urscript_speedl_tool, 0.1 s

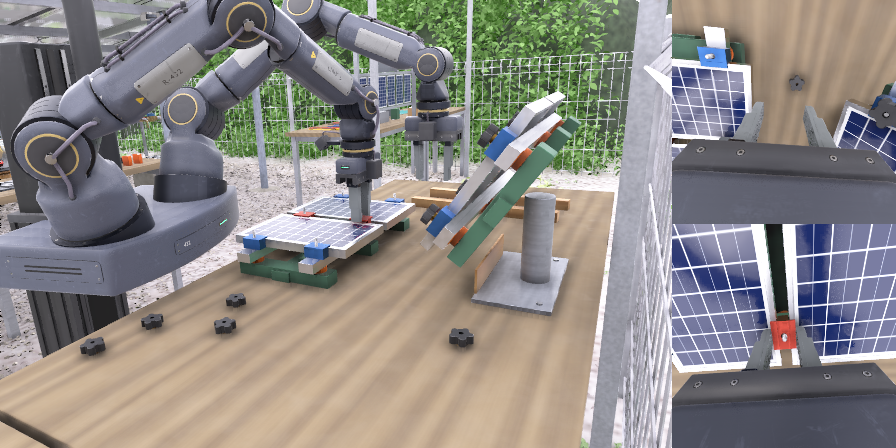R 36 277 993, 0 100 0, 50 0 87, 29. L 197 214 1051, 0 100 -1, 87 0 -49, 50. Base. Camera 362, -2 29 96, 100 5 0

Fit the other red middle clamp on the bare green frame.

speedl(in_tool([0.000, 0.000, 0.000, 0.00, 0.00, 0.00]), a=5) # right
rq_move(162) # right
speedl(in_tool([0.000, 0.000, 0.000, 0.00, 0.00, 0.00]), a=5) # left
rq_move(140) # left
set_base([0.000, 0.000, 0.00])
